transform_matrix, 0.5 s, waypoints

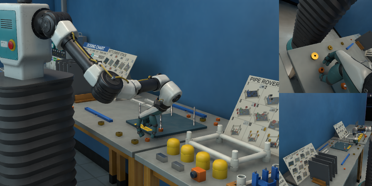R 304 -408 31, 0 0 -100, -22 97 0, 36, tips 15 22 124, 24 73 125, 6 72 125, -10 41 66, -21 39 60. Base. Camera -1040 -1534 615, 74 64 -22, 66 -75 0
matrix: -0.974 -0.225 0.002 0.304 -0.225 0.974 0.004 -0.408 -0.003 0.004 -1.000 0.031; gripper: 0.036; thumb: 0.015 0.022 0.124; index: 0.024 0.073 0.125; middle: 0.006 0.072 0.125; ring: -0.010 0.041 0.066; little: -0.021 0.039 0.060
base: 0.000 0.000 0.000

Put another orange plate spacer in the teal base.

matrix: -0.974 -0.225 0.003 0.304 -0.225 0.974 0.001 -0.408 -0.003 0.000 -1.000 0.014; gripper: 0.030; thumb: 0.015 0.027 0.124; index: 0.024 0.068 0.125; middle: 0.006 0.067 0.125; little: -0.022 0.039 0.059
